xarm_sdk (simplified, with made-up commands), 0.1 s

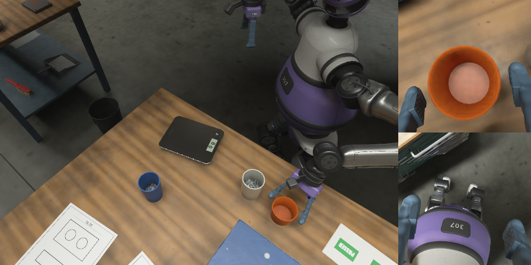R 376 22 307, 0 0 -100, 0 -100 0, 100. L 339 574 57, 45 33 -83, 60 -80 0, 100. Camera 620 863 897, -4 -59 -81, -99 10 -3
right.set_servo_cartesian([376.2, 22.1, 307.1, -179.9, -0.1, -0.1])
right.set_gripper_position(850)
left.set_servo_cartesian([339.3, 574.0, 56.8, 179.9, -33.8, 36.6])
left.set_gripper_position(850)

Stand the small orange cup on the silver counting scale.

right.set_servo_cartesian([376.1, 21.9, 307.2, -179.9, 0.0, -0.1])
left.set_servo_cartesian([345.9, 578.8, 45.7, 179.9, -33.9, 36.7])
